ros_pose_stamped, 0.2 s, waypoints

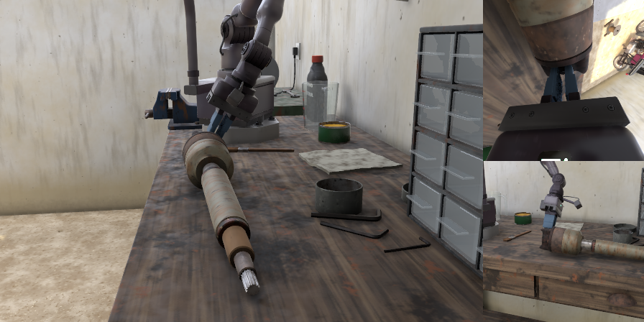R 138 -403 978, -45 -21 -87, -70 -52 49, 9. Camera 626 -1290 1169, -42 87 -25, 90 43 -2
pose: {position: {x: 0.1375, y: -0.4030, z: 0.9784}, orientation: {x: 0.858, y: -0.445, z: -0.157, w: 0.203}}
gripper: {position: 0.0093}

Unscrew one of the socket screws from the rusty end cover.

pose: {position: {x: 0.1394, y: -0.4000, z: 0.9737}, orientation: {x: 0.790, y: -0.395, z: -0.256, w: 0.392}}
gripper: {position: 0.0001}
